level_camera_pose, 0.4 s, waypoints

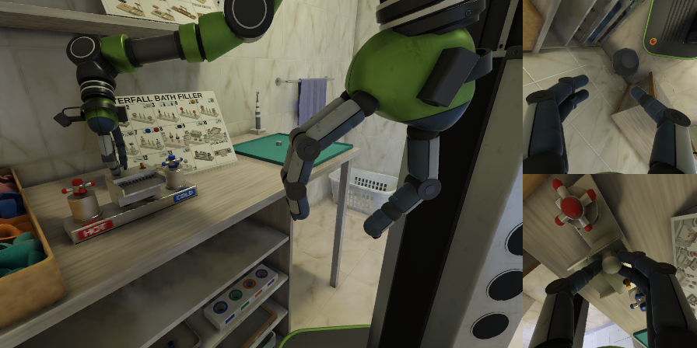R -336 185 538, -1 100 6, -35 -6 94, 17, tips 0 -17 144, 12 18 145, -12 16 146. L 67 112 196, -37 93 -1, 93 38 5, 60, tips 0 39 145, 12 -38 146, -12 -38 146. Base. Camera 314, -1 36 93, 100 2 0
R416546385499600506465494594017t500500500i500500500m500500500 L517528299463593499593538505060t500500500i500500500m500500500 B500500500

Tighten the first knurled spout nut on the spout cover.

R415546384503600504567495574002t500527486i500481492m500480491 L517528299462593498593538505060i500499500m500499500
